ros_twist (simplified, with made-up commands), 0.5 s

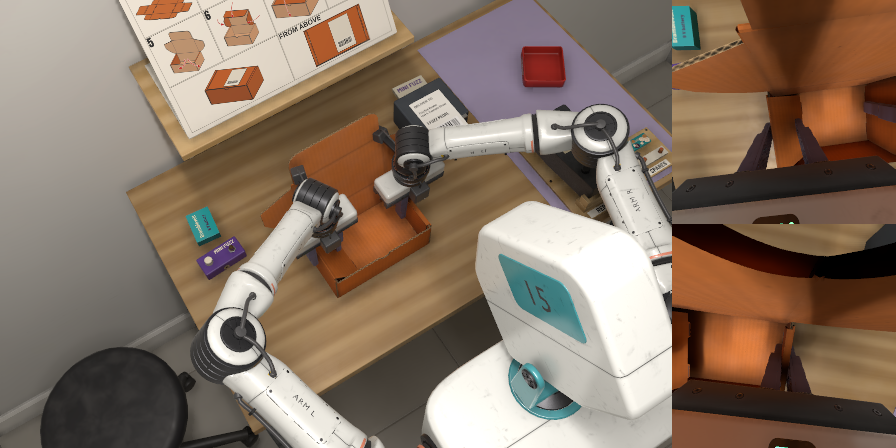R 541 -94 23, 8 -1 -100, 2 -100 1, 9. L 529 100 64, 12 -4 -99, 3 -100 4, 42. Base. Camera -44 313 1341, 43 -18 -89, -51 -86 -7

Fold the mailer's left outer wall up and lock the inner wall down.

right_twist: {linear: {x: 0.000, y: 0.000, z: 0.000}, angular: {x: 0.01, y: 0.01, z: -0.01}}
right_gripper: {position: 0.026}
left_twist: {linear: {x: 0.005, y: 0.017, z: -0.035}, angular: {x: 0.06, y: 0.05, z: 0.00}}
left_gripper: {position: 0.030}
cmd_vel: {linear: {x: 0.000, y: 0.000}, angular: {z: 0.000}}
